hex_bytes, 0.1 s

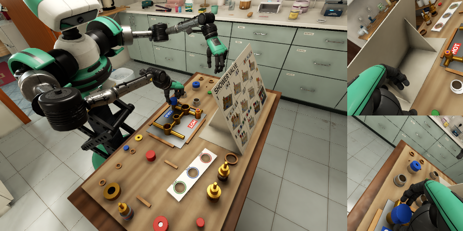R -45 525 667, -1 100 0, 62 1 78, 44, tips 15 17 124, 24 77 126, 6 77 125, -10 40 65, -22 39 59. L 162 417 756, 0 100 -1, -42 0 91, 47, tips 15 -16 125, 24 -78 125, 6 -78 125, -10 -40 66, -21 -39 60. Base. Camera 604, -6 69 72, 100 8 0

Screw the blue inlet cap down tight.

7FB80280080B7FA5F888A80080080080080080080080080080180080E800800800800800800800800800824800800800800800800800800800800800800800800800800800800
